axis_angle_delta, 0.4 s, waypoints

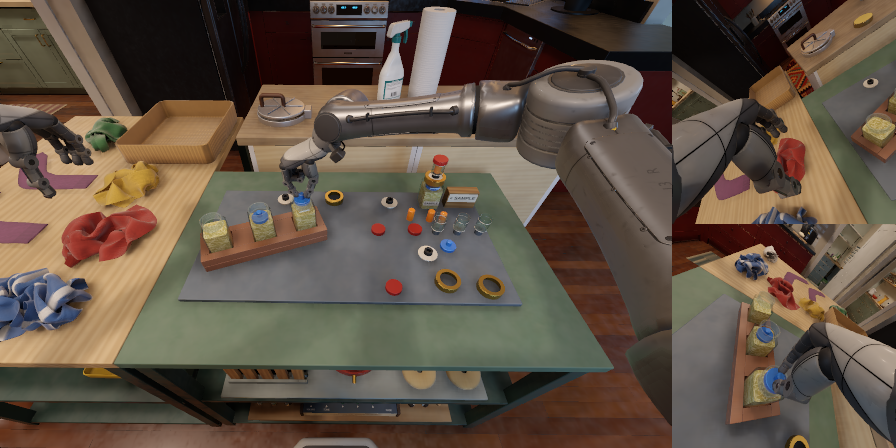R 674 90 155, 0 0 -100, 17 99 0, 3, tips 16 36 134, 17 63 135, 7 47 74, -11 44 65. L 545 482 306, 0 1 -100, -100 -10 0, 78, tips 11 -4 134, 25 -97 136, 7 -98 135, -11 -98 131. Base. Head 0 46. Camera 136 3 600, 69 0 -72, 0 -100 0

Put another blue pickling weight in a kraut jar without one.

right position: 0.0 -0.1 -0.9; rotation: -0.06 -0.26 -0.96 0.5; gripper: 0.1; thumb: 0.0 0.2 0.0; index: 0.0 -0.2 -0.1; middle: 0.0 0.0 0.1; ring: 0.0 0.0 0.1
left position: 0.0 0.0 0.0; rotation: 0.87 -0.47 0.12 0.1; gripper: 7.8; thumb: 0.0 -0.1 0.0; index: 0.0 0.0 0.0; middle: 0.0 0.0 0.0; ring: 0.0 0.0 0.0
base: 0.0 0.1 0.0
head: 0.6 -0.1
